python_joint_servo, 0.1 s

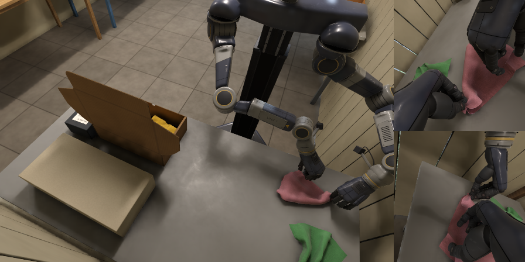R joints -31 62 -73 58 42 -55 28, 362 320 817, -1 0 -100, 46 89 0, 22, tips 15 21 124, 15 72 125, 6 44 74, -10 40 66, -21 39 60. L joints 92 65 -90 81 96 -64 -58, 428 432 824, 0 -1 -100, -77 64 0, 0, tips 12 -43 124, 21 -50 126, 5 -50 127, -13 -47 122, -28 -49 109. Torso joints 549. Base. Camera 918 31 1642, -55 -21 -81, -40 91 4
right.servo_j([-0.543, 1.089, -1.280, 1.009, 0.730, -0.952, 0.491])
right.gripper.move(0.022)
right.move_thumb(0.015, 0.021, 0.124)
right.move_index(0.015, 0.072, 0.125)
right.move_middle(0.006, 0.044, 0.074)
right.move_ring(-0.010, 0.040, 0.066)
right.move_little(-0.021, 0.039, 0.060)
left.servo_j([1.609, 1.135, -1.566, 1.421, 1.678, -1.123, -1.012])
left.gripper.move(0.000)
left.move_thumb(0.012, -0.043, 0.124)
left.move_index(0.021, -0.050, 0.126)
left.move_middle(0.005, -0.050, 0.127)
left.move_ring(-0.013, -0.047, 0.122)
left.move_little(-0.028, -0.049, 0.109)
torso.move(0.549)
base.move(0.000, 0.000, 0.000)

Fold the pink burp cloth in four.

right.servo_j([-0.547, 1.072, -1.283, 0.997, 0.717, -0.932, 0.492])
right.move_little(-0.021, 0.039, 0.059)
left.servo_j([1.609, 1.134, -1.566, 1.421, 1.679, -1.123, -1.013])
left.move_thumb(0.020, -0.079, 0.104)
left.move_index(0.019, -0.029, 0.116)
left.move_middle(0.005, -0.037, 0.120)
left.move_little(-0.028, -0.050, 0.109)
